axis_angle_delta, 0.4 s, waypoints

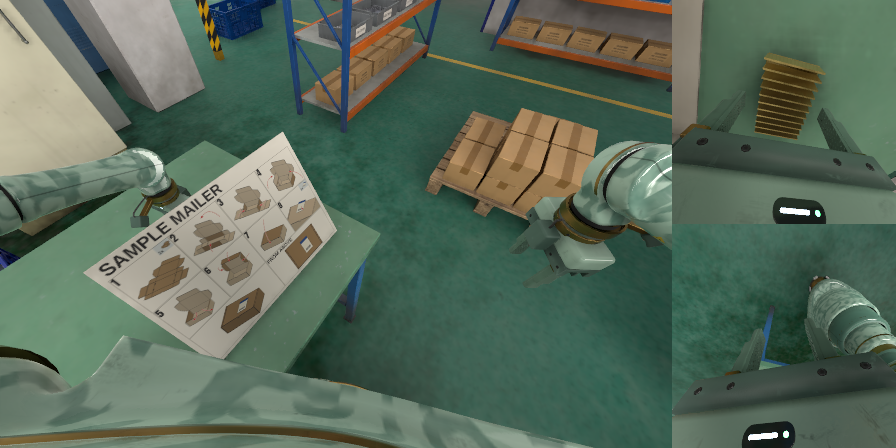R 390 -274 197, 0 1 -100, -99 -17 0, 56. L 434 480 41, 0 -1 -100, 23 97 -1, 100. Base. Head 11 54. Camera 122 14 608, 57 11 -81, 20 -98 0

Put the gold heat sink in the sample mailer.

right position: 0.0 0.0 0.0
left position: 0.1 0.0 -2.2; rotation: 0.14 -0.99 -0.05 0.3
base: 0.0 0.0 0.0
